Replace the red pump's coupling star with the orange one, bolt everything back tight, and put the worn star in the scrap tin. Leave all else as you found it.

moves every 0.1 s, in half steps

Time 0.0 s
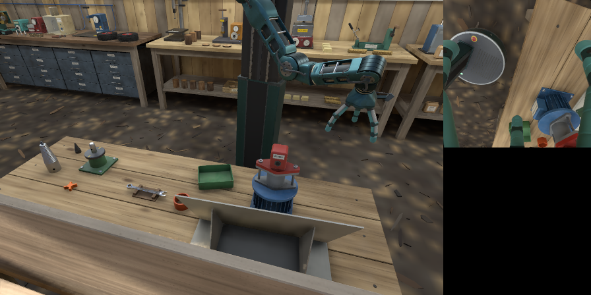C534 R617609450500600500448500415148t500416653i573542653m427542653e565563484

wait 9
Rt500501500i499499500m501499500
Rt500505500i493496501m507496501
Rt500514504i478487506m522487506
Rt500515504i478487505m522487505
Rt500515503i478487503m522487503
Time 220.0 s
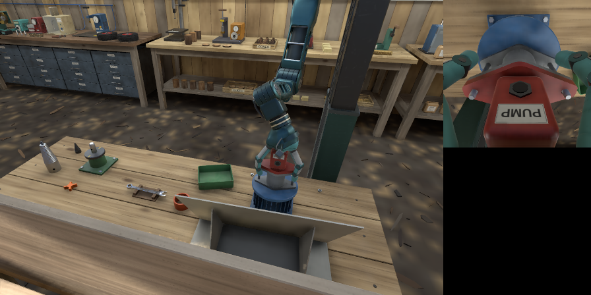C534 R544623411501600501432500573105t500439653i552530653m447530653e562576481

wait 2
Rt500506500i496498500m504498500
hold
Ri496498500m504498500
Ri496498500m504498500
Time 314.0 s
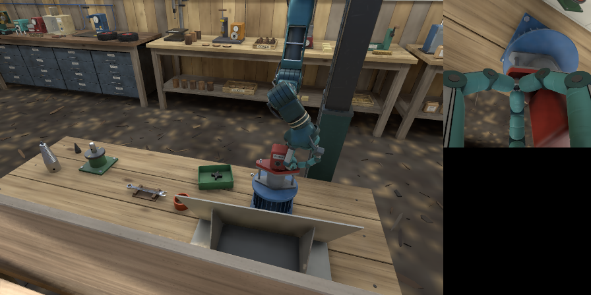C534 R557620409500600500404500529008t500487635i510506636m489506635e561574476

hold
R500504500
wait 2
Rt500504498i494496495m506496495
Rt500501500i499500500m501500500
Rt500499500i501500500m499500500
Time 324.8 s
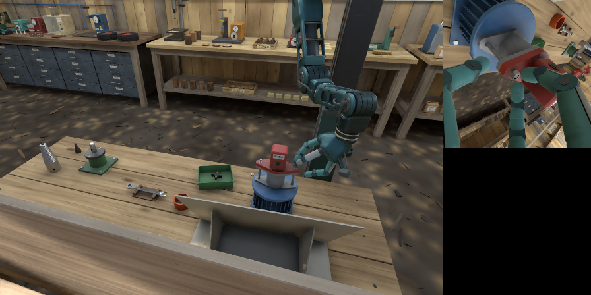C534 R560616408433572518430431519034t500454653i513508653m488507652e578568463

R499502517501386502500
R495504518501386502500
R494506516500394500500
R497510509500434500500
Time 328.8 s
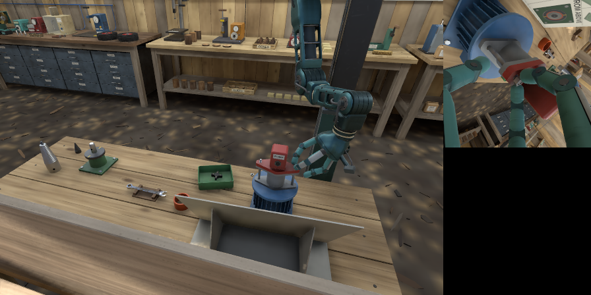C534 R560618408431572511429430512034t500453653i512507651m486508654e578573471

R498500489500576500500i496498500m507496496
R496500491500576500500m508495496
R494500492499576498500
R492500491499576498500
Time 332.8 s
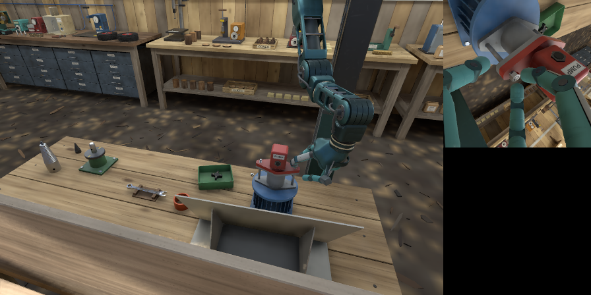C534 R559616407447572544445431547034t500454653i512507653m487507653e575560453

R509500518501386502500
R505500518501384502500
R499500517502384499500
R496502515502386499500
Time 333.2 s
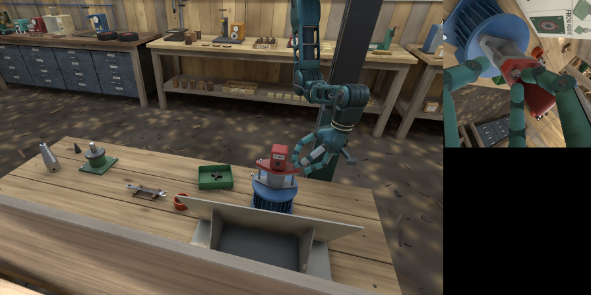C534 R560616409431572496428431496034t500454653i512507653m487507653e578575475

R494506513501394502500
R496510508499434503500
R498512501500480500500
R504510492500528500500i499500499
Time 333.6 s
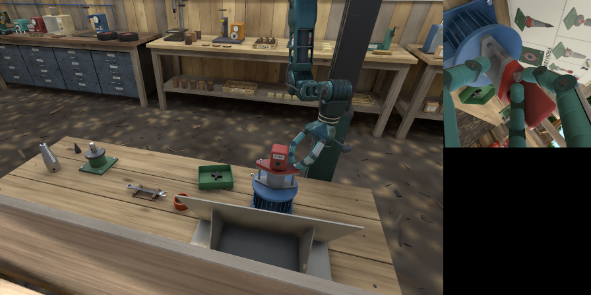C534 R559617410441572463439430463034t500454653i513508653m487507653e575580488

R504508488503560501500
R503504486503576501500i495497497
R501500487500578500500i493496497m502499499
R502498489499576498500i492496497m503498498
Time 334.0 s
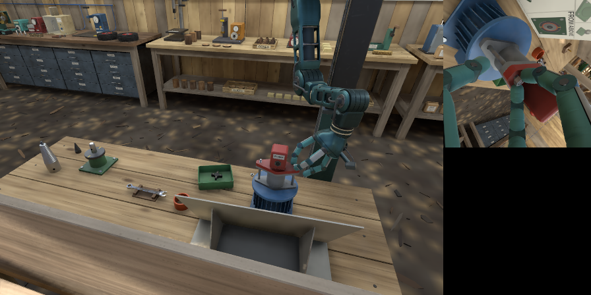C534 R560619408430572497428430496035t500454653i512507652m486508654e578575475

R501498490499576498500i493496497m505497497
R496500491500576500500
R494500492500578500500i494497498m507496496
R494500492499576498500i495497498m508495496
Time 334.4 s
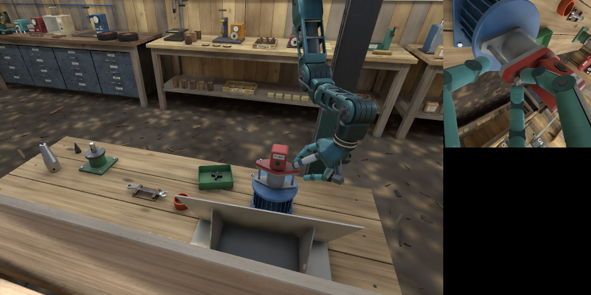C534 R559618407442572539441430540034t500453653i512507652m487508653e577565459

R493500493497576499500
R491500494498576501500
R491498494500570500500
R495490496499544498500
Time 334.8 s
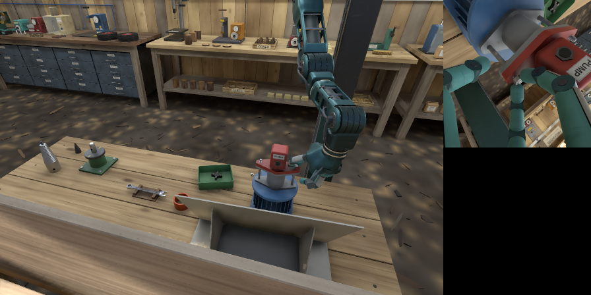C534 R558618407467571562466430563033t500453653i512507653m487507653e572554447

R500484500497508499500
R506490506498454501500i503502501m499501501
R512496511500408500500i505503502m493504504
R514500514500388500500
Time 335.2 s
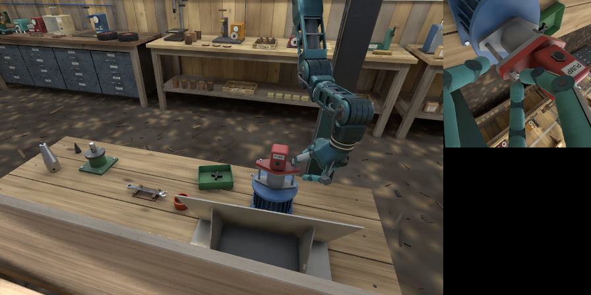C534 R559616407447572544445431547033t500454653i511507652m488507653e575560453

R509500518500384500500i502501501m498501501
R505500518501384502500
R501500519501386502500m502499499
R495504518501386502500
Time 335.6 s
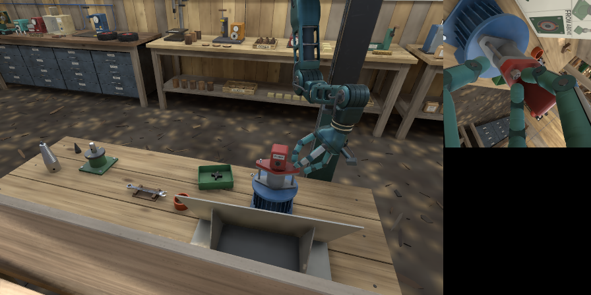C534 R560616409431572496428431497034t500454653i513507653m487508653e578575475

R493506514501394502500
R496510508501434502500
R500512500500480500500
R504510492502528499500i499500499
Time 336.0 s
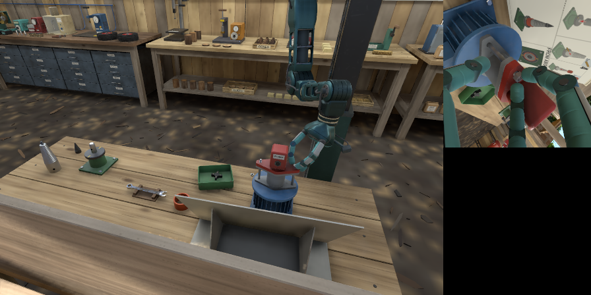C534 R559618410440572464438430464035t500454653i514508653m487507653e575580488

R507508488503562501500i498499499
R506504487503576501500i495497497
R501500487500576500500i493496497m501499499
R499498488499576498500i492495497m503498498
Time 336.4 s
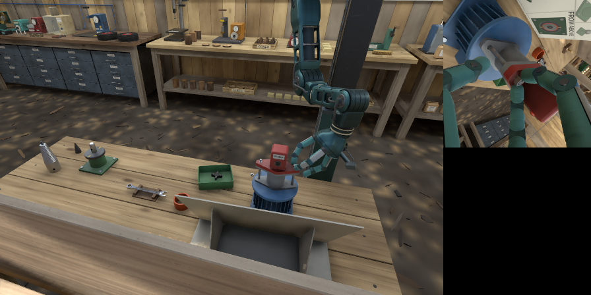C534 R560619408430572501428430501035t500453653i512507652m486508654e578575475

R499498491499576498500m504498497
R497500492500576500500m506497497
R494500492500576500500m507496496
R494500492500576500500i495497498m508495496
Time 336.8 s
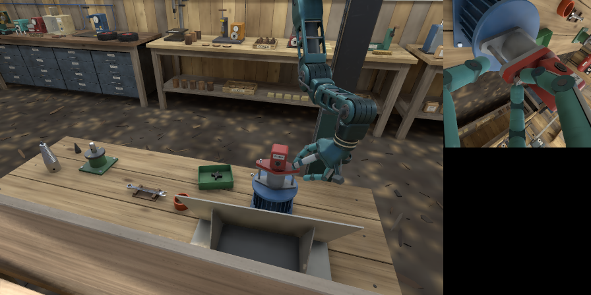C534 R559618407442571539441430540034t500453653i511507652m486508653e577565459

R493500493499576498500
R491500494497576499500
R491498494498572501500
R495490496500546500500
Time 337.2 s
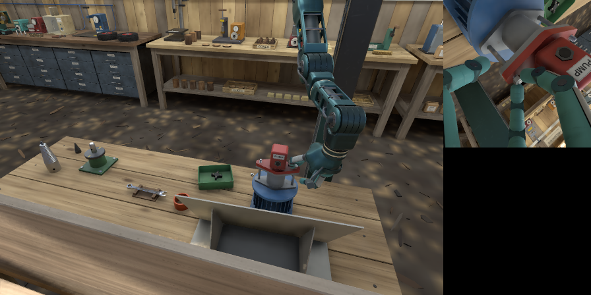C534 R558618407467571562466430563033t500453653i512507653m487507652e572554447

R499484498
R501490502i503502501m498501502
Ri505503501m493504504
Ri504502501m494503503
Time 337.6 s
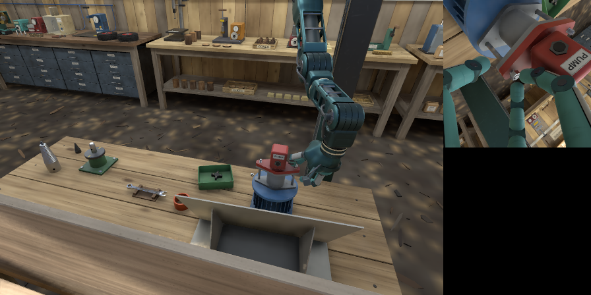C534 R558616407471572564471430565031t500453653i511506652m489506652e571553447

Rm498501501
R500500500500492500500m501500499
R505500504500452500500
R511498509500410500500
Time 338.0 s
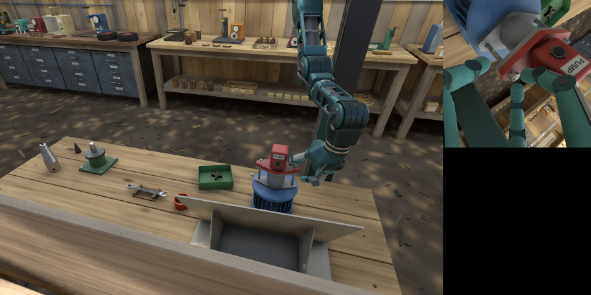C534 R558616407457572555456431557033t500453653i512507652m488507652e573556449

R514498514500390500500
R511498517500386500500
R505500518500386500500
R498502518500386500500
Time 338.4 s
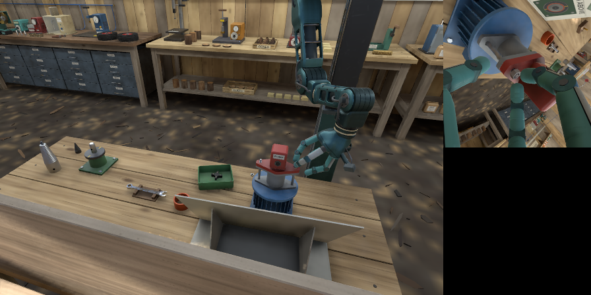C534 R560616409431572503428431505033t500453653i512507652m488507652e578572469

R494504516501384502500
R494506513501394502500
R497510509501432502500
R500512500500480500500
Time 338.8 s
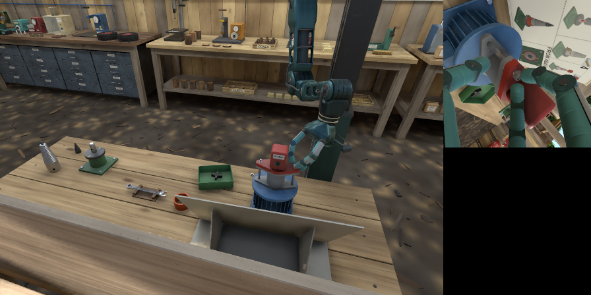C534 R559617410441572463439430462033t500453653i512507652m488507652e575580488

R503510491500528500500
R506508487502562499500
R504504488503576501500i498499500
R501500487500578500500i496498499m501499500
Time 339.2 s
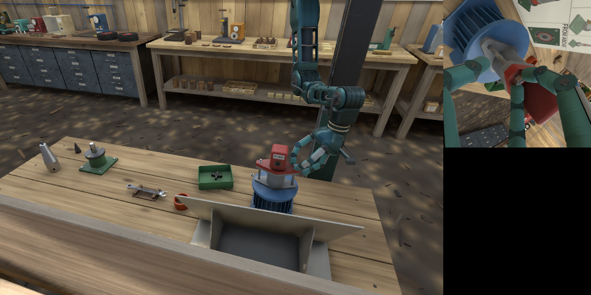C534 R560619409431572492429430491035t500453653i514508653m486508653e577576479

R499500488500576500500i494497499m503498500
R499500488499576498500i494496498m505497499
R498498489499576498500m506496498
R496500491500576500500i495497497m508495496
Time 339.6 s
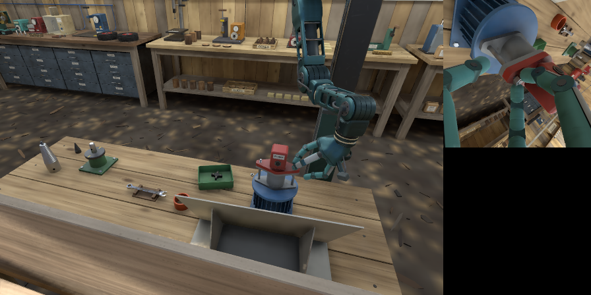C534 R559618407437572530435430531034t500453653i512507653m486508654e578568463

R494500492500576500500i496498497
R493500493499576498500
R493500493497576499500
R491498494498570501500
